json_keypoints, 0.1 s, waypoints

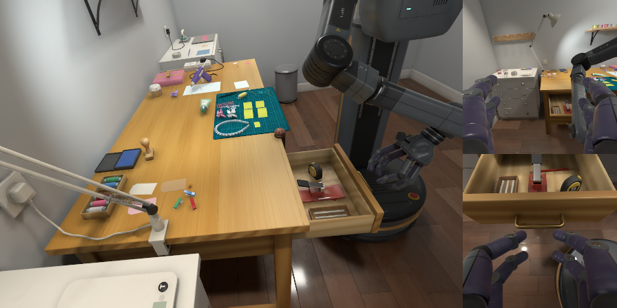R 400 -175 631, 0 -64 -77, -100 0 0, 46, tips 22 -33 176, 22 33 176, -22 33 176, -22 -33 176. L 606 60 1079, 6 -100 -7, -99 -6 -9, 151, tips 22 88 176, 22 -88 176, -22 -88 176, -22 88 176. Camera 1041 -625 1261, -81 -6 -58, 2 99 -13
{"right": {"points": [399.8, -99.1, 723.7, 433.0, -175.4, 631.1, 366.5, -175.5, 631.2], "thumb": [22.1, -32.7, 175.6], "index": [22.1, 33.0, 176.0], "middle": [-22.1, 32.9, 176.0], "ring": [-22.1, -33.0, 176.0]}, "left": {"points": [598.6, 179.1, 1087.6, 521.1, 54.8, 1071.2, 691.3, 64.5, 1087.3], "thumb": [22.1, 87.6, 175.9], "index": [22.1, -87.7, 175.8], "middle": [-22.1, -87.7, 175.8], "ring": [-22.1, 87.7, 175.8]}}

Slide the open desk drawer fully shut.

{"right": {"points": [399.1, -91.6, 699.1, 432.6, -166.7, 605.5, 365.6, -166.9, 605.6], "thumb": [22.1, -32.8, 175.6], "index": [22.1, 32.6, 176.0], "middle": [-22.1, 32.7, 176.0], "ring": [-22.1, -33.0, 175.7]}, "left": {"points": [598.3, 178.8, 1088.1, 520.7, 54.5, 1071.7, 690.9, 64.1, 1087.8]}}
